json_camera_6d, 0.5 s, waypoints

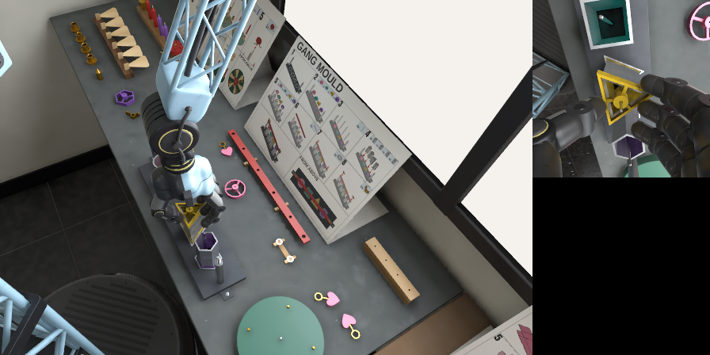R -163 75 901, -2 59 81, 94 -25 21, 35, tips 0 -29 175, 30 29 178, 0 29 178, -30 24 177. Camera 905, 6 -57 -82
{"arm": {"position": [-0.163, 0.075, 0.901], "rotation": [-0.329, -0.770, 0.547, 0.944, -0.254, 0.211], "gripper": 0.035, "thumb": [0.000, -0.029, 0.175], "index": [0.030, 0.029, 0.178], "middle": [0.000, 0.029, 0.178], "ring": [-0.030, 0.024, 0.177]}}

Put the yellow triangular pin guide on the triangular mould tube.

{"arm": {"position": [-0.163, 0.077, 0.904], "rotation": [-0.329, -0.770, 0.547, 0.944, -0.254, 0.210], "gripper": 0.037, "thumb": [0.000, -0.030, 0.175], "index": [0.030, 0.030, 0.178], "middle": [0.000, 0.030, 0.178], "ring": [-0.030, 0.025, 0.177]}}
